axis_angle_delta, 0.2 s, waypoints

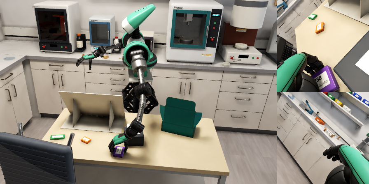R 457 -163 1044, 39 11 -91, 88 26 41, 96, tips 15 -13 123, 21 105 124, 4 106 126, -13 107 122, -28 103 103. L 156 742 855, 0 0 -100, -97 23 0, 53, tips 16 -13 125, 21 -81 125, 4 -81 125, -12 -82 122, -28 -79 109. Base. Camera 167 1891 1818, -9 -89 -45, -100 8 3

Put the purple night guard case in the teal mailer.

right position: 0.0 0.0 0.0; thumb: 0.0 0.0 -0.1; index: 0.0 0.0 0.0; middle: 0.0 0.0 0.0; ring: 0.0 0.0 0.0; little: 0.0 0.2 -0.1
left position: 0.0 0.0 1.6; rotation: -0.20 -0.97 0.16 0.1; gripper: 3.8; thumb: 0.0 -2.0 -0.3; index: 0.0 1.1 -0.1; middle: 0.0 0.6 -0.1; ring: 0.0 0.4 0.0; little: 0.0 0.2 0.0
